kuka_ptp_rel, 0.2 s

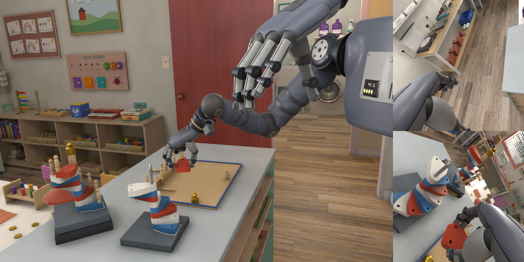R joints 18 37 -15 113 10 -95 32, 519 -362 176, -7 -23 -97, 95 -31 0, 43, tips 15 18 124, 25 76 126, 7 77 125, -10 42 57, -22 41 52. L joints 97 47 -67 114 72 -98 61, 519 178 466, 0 0 -100, -100 0 0, 96, tips 15 12 123, 21 -106 124, 4 -106 125, -13 -107 122, -28 -104 102. Torso joints 794. Base. Camera 760 546 541, -30 -92 -26, -95 32 -5

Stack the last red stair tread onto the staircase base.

R: PTP_REL {A1 9.08, A2 -4.62, A3 -3.50, A4 -3.90, A5 -2.70, A6 -6.55, A7 0.62}
R: GRIP(28.6)
R: SET_ring({ring_x 0.1, ring_y 1.5, ring_z -1.1})
R: SET_little({little_x -0.6, little_y 1.7, little_z -1.6})
L: PTP_REL {A1 0.03, A2 -0.02, A3 0.01, A4 0.05, A5 0.01, A6 -0.05, A7 0.06}
